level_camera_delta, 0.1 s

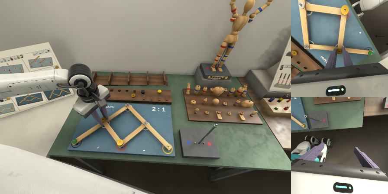R 387 264 30, 0 100 0, 96 0 -28, 128. L -199 501 286, 0 100 0, -55 0 -84, 23. Base. Head 16 50. Camera 564, 0 76 65, 100 0 0

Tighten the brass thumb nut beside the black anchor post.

R500500500 L500500500500552500477 B500500500
